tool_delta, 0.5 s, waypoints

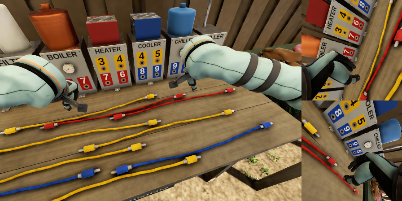R 155 301 373, 34 94 7, -6 -5 100, 20, tips 13 24 104, 18 55 105, 4 57 105. L -258 302 283, -35 94 3, 5 5 -100, 20, tips 13 -24 104, 18 -55 105, 4 -57 105. Base. Head 0 27. Camera 392, 0 71 70, 100 0 0

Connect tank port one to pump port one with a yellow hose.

R501500499500500500503t500499500i500502500m500500500 L499500501500500500503t500501500i500498500m500500500 B500500636 E500500
